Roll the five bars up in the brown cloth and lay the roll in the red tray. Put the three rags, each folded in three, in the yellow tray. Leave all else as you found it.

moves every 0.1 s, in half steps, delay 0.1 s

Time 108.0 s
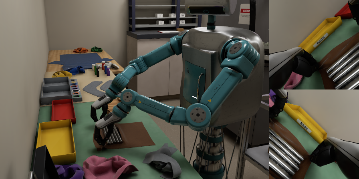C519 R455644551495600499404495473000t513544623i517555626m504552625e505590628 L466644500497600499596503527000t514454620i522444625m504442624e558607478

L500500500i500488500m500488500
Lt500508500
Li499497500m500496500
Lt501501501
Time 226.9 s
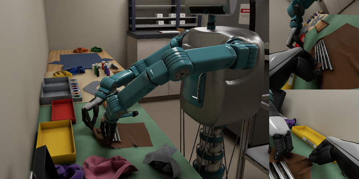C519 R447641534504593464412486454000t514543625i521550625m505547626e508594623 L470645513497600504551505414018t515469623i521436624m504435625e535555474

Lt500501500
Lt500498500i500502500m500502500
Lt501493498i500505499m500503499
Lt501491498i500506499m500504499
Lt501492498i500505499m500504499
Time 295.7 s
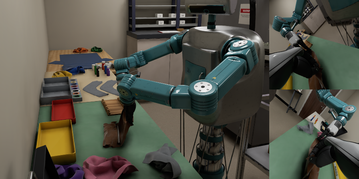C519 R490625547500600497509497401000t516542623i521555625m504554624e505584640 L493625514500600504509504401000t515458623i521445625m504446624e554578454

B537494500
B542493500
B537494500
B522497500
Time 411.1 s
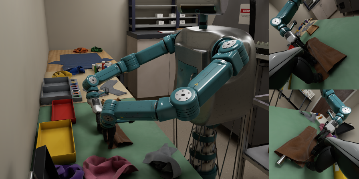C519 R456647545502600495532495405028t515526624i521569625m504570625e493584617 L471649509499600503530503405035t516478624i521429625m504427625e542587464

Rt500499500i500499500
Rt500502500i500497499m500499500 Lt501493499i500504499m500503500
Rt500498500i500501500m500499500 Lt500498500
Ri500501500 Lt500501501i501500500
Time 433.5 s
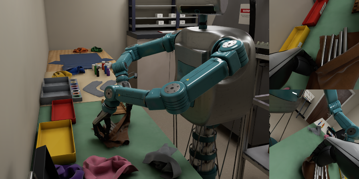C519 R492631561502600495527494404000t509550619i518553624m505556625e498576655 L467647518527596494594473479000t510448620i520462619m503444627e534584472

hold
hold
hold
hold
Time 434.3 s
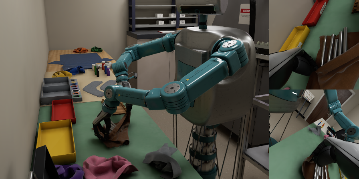C519 R492631561502600495527494404000t509550619i518553624m505556625e498576655 L467647518527596494594473479000t510448620i520462619m503444627e534584472

hold
hold
hold
hold
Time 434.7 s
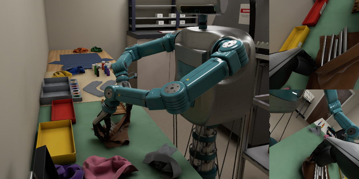C519 R492631561502600495527494404000t509550619i518553624m505556625e498576655 L467647518527596494594473479000t510448620i520462619m503444627e534584472

hold
hold
hold
hold
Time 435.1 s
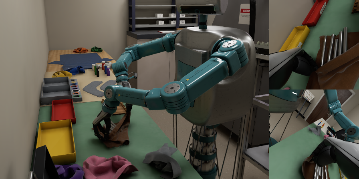C519 R492631561502600495527494404000t509550619i518553624m505556625e498576655 L467647518527596494594473479000t510448620i520462619m503444627e534584472

hold
hold
hold
hold
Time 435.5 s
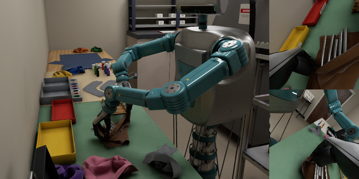C519 R492631561502600495527494404000t509550619i518553624m505556625e498576655 L467647518527596494594473479000t510448620i520462619m503444627e534584472

hold
hold
hold
hold
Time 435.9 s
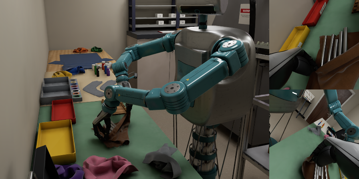C519 R492631561502600495527494404000t509550619i518553624m505556625e498576655 L467647518527596494594473479000t510448620i520462619m503444627e534584472

hold
hold
hold
hold
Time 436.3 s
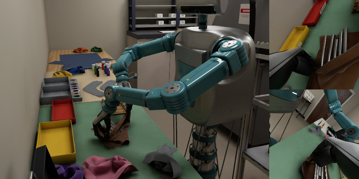C519 R492631561502600495527494404000t509550619i518553624m505556625e498576655 L467647518527596494594473479000t510448620i520462619m503444627e534584472

hold
hold
hold
hold
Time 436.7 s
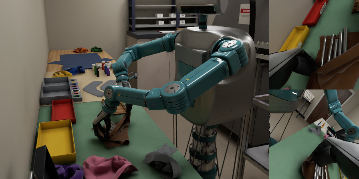C519 R492631561502600495527494404000t509550619i518553624m505556625e498576655 L467647518527596494594473479000t510448620i520462619m503444627e534584472

hold
hold
hold
hold
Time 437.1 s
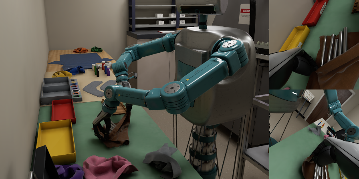C519 R492631561502600495527494404000t509550619i518553624m505556625e498576655 L467647518527596494594473479000t510448620i520462619m503444627e534584472

hold
L502498500
L504494499500500502500
L509484496501500506500
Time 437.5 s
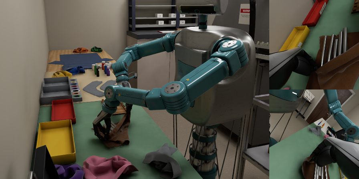C519 R492631561502600495527494404000t509550619i518553624m505556625e498576655 L467647518527596494594473479000t510448620i520462619m503444627e535584472

L513478495502500510500
L515476494503500512500e517490467
L513476495502500510500
L509482496501500506500
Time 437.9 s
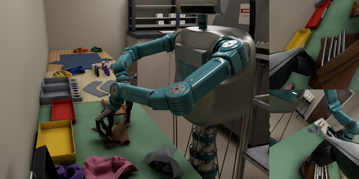C519 R492630561502600495527494404000t509550619i518553624m505556625e498576655 L470642517519598495596480479000t510448620i520462619m503444627e538584466

L506490499501500504500
hold
hold
hold
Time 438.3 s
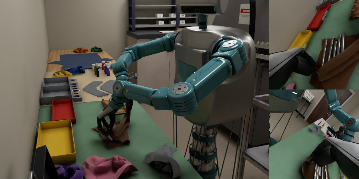C519 R492631561502600495527494404000t509550619i518553624m505556625e498576655 L471640517517599496596483479000t510448620i520462619m503444627e539583463

hold
hold
hold
hold
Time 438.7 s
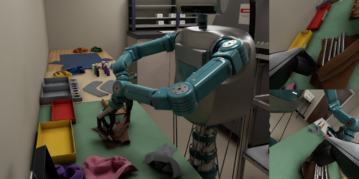C519 R492631561502600495527494404000t509550619i518553624m505556625e498576655 L471640517517598496596483479000t510448620i520462619m503444627e539583463

hold
hold
hold
hold
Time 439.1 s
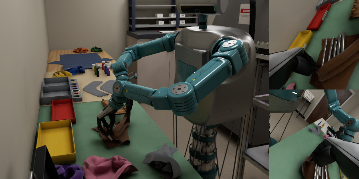C519 R492631561502600495527494404000t509550619i518553624m505556625e498576655 L471640517517598496596483479000t510448620i520462619m503444627e539583463

hold
hold
hold
hold
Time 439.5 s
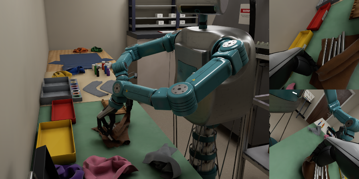C519 R492631561502600495527494404000t509550619i518553624m505556625e498576655 L471640517517598496596483479000t510448620i520462619m503444627e539583463

hold
hold
hold
hold
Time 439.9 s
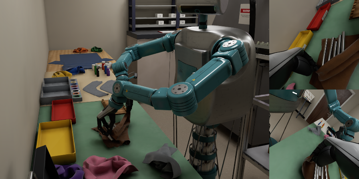C519 R492631561502600495527494404000t509550619i518553624m505556625e498576655 L471640517517598496596483479000t510448620i520462619m503444627e539583463

hold
hold
hold
L504496501
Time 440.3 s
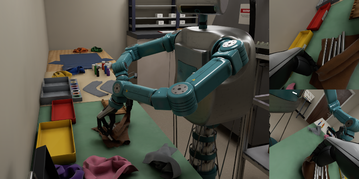C519 R492631561502600495527494404000t509550619i518553624m505556625e498576655 L471640517517598496596483479000t510448620i520462619m503444627e539583463

R500500502 L511492502500502502500
R503502503 L525484500501506506500
R505504505 L539478501502508508500
R506504507 L548472503504510507500
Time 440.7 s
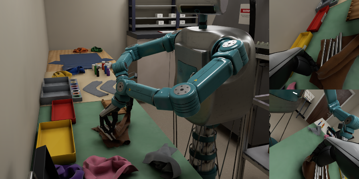C519 R492631561502600495527494404000t509550619i518553624m505556625e499576655 L474638517514599496596486476000t510448620i520462619m503444627e541583461

R506504509 L552468504504510509500
R506504509 L555470505502510510500
R509506510 L557474505502512508500
R511508512 L557484507503514505500
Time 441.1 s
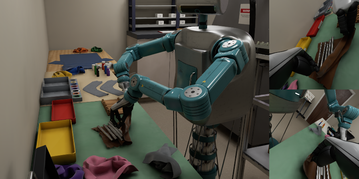C519 R493632563502600495527494404000t509550619i518553624m505556625e500576657 L485631518506600497595493468000t510448620i520462619m503444627e548582453

R513512513 L558496511503514505500
R514514515 L561504512503514503500e530500478
R514516517 L561506514501516504500
R516516517 L559510515500516502500
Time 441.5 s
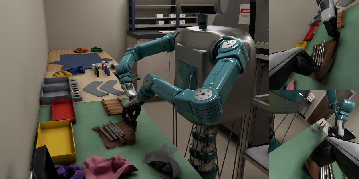C519 R496634566502600495527494404000t509550619i518553624m505556625e502576659 L498630520502600499591498459000t510448620i520462619m503444627e555582447

R516518517500502500500 L559516515502516501500
R516518517500504500500 L557524513502516501500
R518520516500506500500 L552530512500516500500
R519522518500506500500 L548534513500516500500
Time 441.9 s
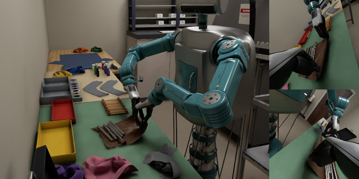C519 R500638570501600495525494403000t509550619i518553624m505556625e504577663 L510634523500600500585500448000t510448620i520462619m503444627e562584444

R519522518500508500500 L546536514500514500500
R518522516500508500500 L544534512500514500500
R515518513500506500500 L540530511500512500500
R511512510 L527522508501508498500
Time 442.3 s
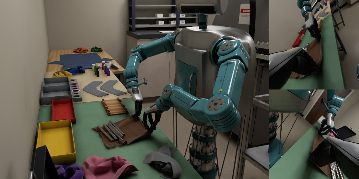C519 R504643573501600494520494402000t509550619i518553624m505556625e508578667 L520642526500600500579500439000t510448620i520462619m503444627e567588444

R505508505500502500500 L515514505
R502504501 L504506501500502500500
hold
hold
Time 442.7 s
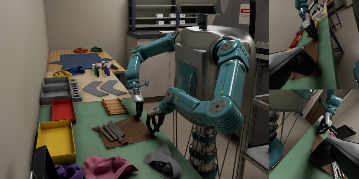C519 R505644574501600494518494402000t509550619i518553624m505556625e509579668 L523644527500600500577500436000t510448620i520462619m503444627e569589444

hold
R502500501 L502500500500502500500
R505502503 L504500501500504500500
R510504506 L509502504500510500500t508487494i500501500m502512494
R514506509500498500500 L515506505500516500500t506494498i501497502m502509496
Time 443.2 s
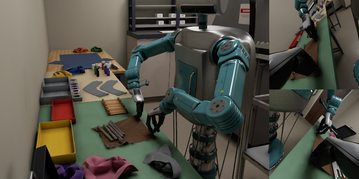C519 R505645575501600494519494402000t509550619i518553624m505556625e510579668 L524644527500600500576500435000t510448620i520462619m503444627e569589444

R519506512500496500500 L520508506500520500500t505501501i502493504m501506497e496486493
R524506513500496500500 L520508506500522500500t504507503i503491505m500504498e494486493
R524508513500496500500 L520508506500524500500t503506502
R524508513 L522508507500524500500
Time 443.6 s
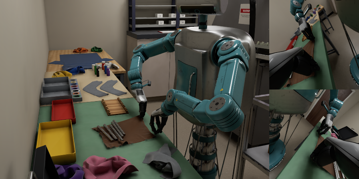C519 R510646577501600494521494402000t509550619i518553624m505556625e511579670 L528646528500600500565500424000t511449621i521456623m503444627e569587442

R521506511500496500500 L520506506500522500500t502505502
R514504507 L511504504
Rm500490495 L504502501500504500500
Lt501504501i502497501
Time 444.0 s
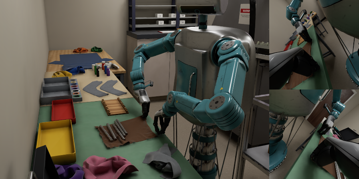C519 R513647579501600494523494403000t509550619i518553624m505556625e513579672 L531647529499600500555500416000t511451621i522454624m503444627e569585442

R500500502
Ri502482492 Li502496501m500503499
Li501497501
hold
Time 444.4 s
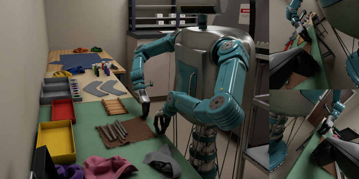C519 R513647579501600494523494403000t510550619i520552624m504555625e513579672 L531647529500600500555500416000t511452621i524453624m503445626e569585442

Rt508518491
hold
Rm501488494
hold
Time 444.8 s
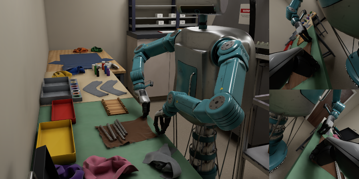C519 R513647579501600494523494403000t511553619i521545622m503557626e513579672 L531647529500600500555500416000t512452621i524451625m503446626e569585442

hold
L498494499i499500500m501502499
L490486494i500500501m500502499
L476472487t501505502i500498501m500500499
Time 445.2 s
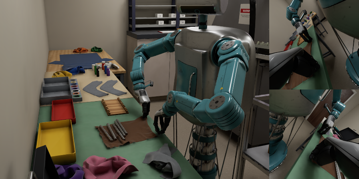C519 R513647579501600494523494403000t511553619i521545622m503558626e513579672 L531646529500600500555500416000t512452621i523451625m503446626e569585442

L462460480t500508502i501496501m500499499
L448458473502498501500t500514502i500490501m500492500
L437462468505498503500t500506501i501496501m500498500
L430468465507496504500t501508501i499492500m501495500
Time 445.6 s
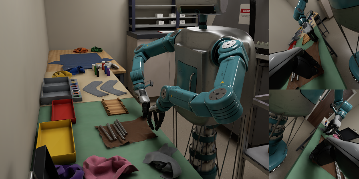C519 R513647579501600494523494403000t511553619i521545622m503558626e513579672 L522638524499600501555502417003t512462623i524446626m503442626e567579440

L428474466507496504500t502503501i499496500m501499500
L430480467505496505500t502507501i500492500m501494500
L438484472505496503500t501502501i499497500m500499500
L458488481503498503500t501504500i499495499m500496499
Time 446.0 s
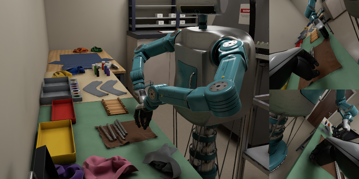C519 R513647579501600494523494403000t511553619i521545622m503558626e513579672 L506633517496600505557507418014t513468624i523439626m504438626e565573438

L477494489i498497499
L491498496m500498500
hold
L500500500t501501501
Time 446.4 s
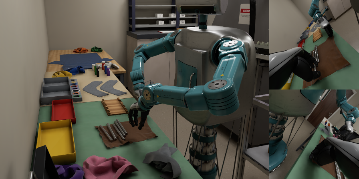C519 R513647579501600494523494403000t511553619i521545622m503558626e513579672 L502632515494600506558509419019t514470624i522436625m504435625e563572439

hold
hold
L499506502
L498516507500502498500
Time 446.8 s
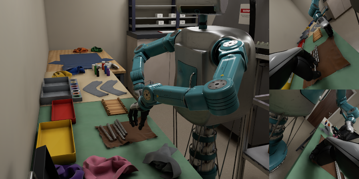C519 R513647579501600494523494403000t511553619i521545622m503558626e513579672 L502632515494600506558508419020t515471625i521436625m504435626e563572439

L495532514497506497500e477508514
L491546521495508497500e468514522
L490554525495510497500
L491554523498508499500
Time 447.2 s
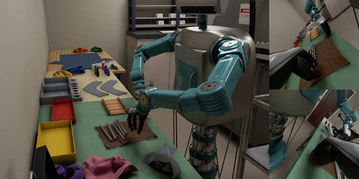C519 R513647579501600494523494403000t511553619i521545622m503558626e513579672 L500640519497600504554505416020t515471625i521436625m504435626e559574441

L494544516498506499500
L498530509
L501520504
L500514500
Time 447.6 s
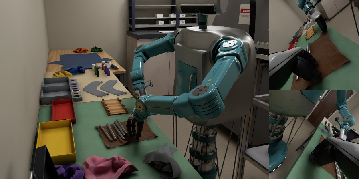C519 R513647579501600494523494403000t511553619i521545622m503558626e513579672 L499648522498600503551503414020t515471625i521436625m504435626e555579446

L502508500
L506510499
L510510500t500499500
L516510500
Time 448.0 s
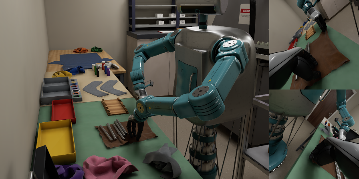C519 R513647579501600494523494403000t511553619i521545622m503558626e513579672 L500649522498600503551504414020t514471624i521436625m504435626e555579446

L521510501t502500500
L523508501t504502500
L523508501t505503501
L523508501t505504501
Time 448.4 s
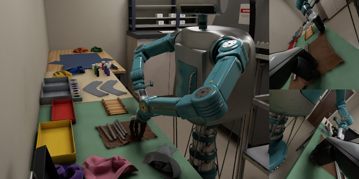C519 R513647579501600494523494403000t511553619i521545622m503558626e513579672 L503649522497600503551504414017t513468623i521436625m504435626e557580445

L525508500t505505501
L524508498
L522508499t504506502
L522508499t504506502
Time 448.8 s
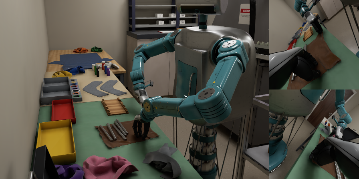C519 R513647579501600494523494403000t511553619i521545622m503558626e513579672 L507649522497600503551504414017t515468623i521436625m504436626e559580444

L516508500t503507502
L510508500
Lt504508502
hold
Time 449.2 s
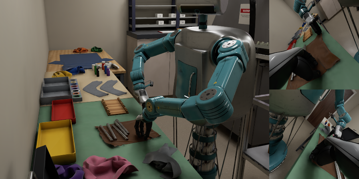C519 R513647579501600494523494403000t511553619i521545622m503558626e513579672 L509649522497600503551504414018t515468624i521436625m504436626e561580443

Lt504509502
hold
hold
Lt503509502
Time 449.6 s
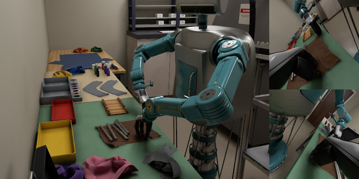C519 R513647579501600494523494403000t511553619i521545622m503558626e513579672 L509649522497600503551504414018t516469624i521436625m504436626e561580443

hold
Lt503509502
Lt503509502
hold
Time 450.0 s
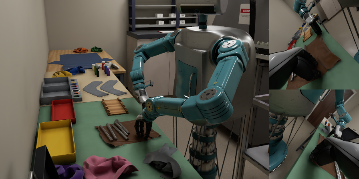C519 R513647579501600494523494403000t511553619i521545622m503558626e513579672 L509649522497600503551504414019t516470624i521436625m504436626e561580443

L505508497t503510501
L505504497
L505496497t502509501
L503486497t501508501i500499500m500499500
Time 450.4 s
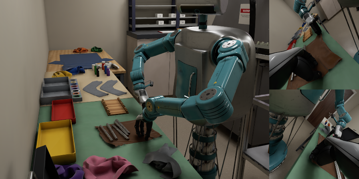C519 R513647579501600494523494403000t511553619i521545622m503558626e513579672 L509648522498600503551504414023t517474625i521436625m504436626e561580443

L498476500t500501500
L489474505t498497499i500497500m500497500
L476478510500502500500t498496499
L462484513i500497500m500497500
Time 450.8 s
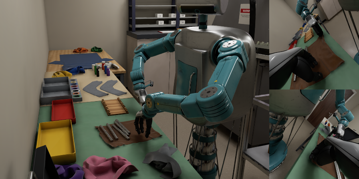C519 R513647579501600494523494403000t511553619i521545622m503558626e513579672 L508644523498600503551504414028t516477625i521434625m504434626e560579443

L450488516t499502500i500495500m500495500e456490523
L443490520498502500500t499501500i500497500m500497500
L440492523t500506500i500493500m500493500
L440492523500502500500t500501500i500499500m500499500
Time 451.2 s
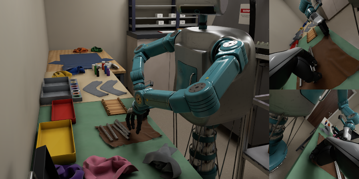C519 R513647579501600494523494403000t511553619i521545622m503558626e513579672 L497641526498600502549503413032t515477625i521429625m504429626e552577447

L442492522500502498500t500506500i500494500m500494500
L442492522t500502500i500499500m500499500
L440492523498502500500t500507500i500493500m500493500
L439492521t500501500i500499500m500499500
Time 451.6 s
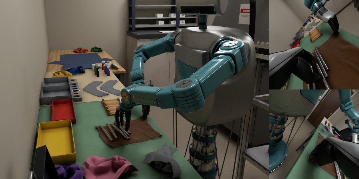C519 R513647579501600494523494403000t511553619i521545622m503558626e513579672 L484640531500600502548502413042t515481625i522425626m504424626e542577456

L439494519500502500500t500506500i500494500m500494500
L438496515500502500500t500502500i500499500m500499500
L438502507t500507500i500494500m500494500
L438510500t500502500i500499500m500499500
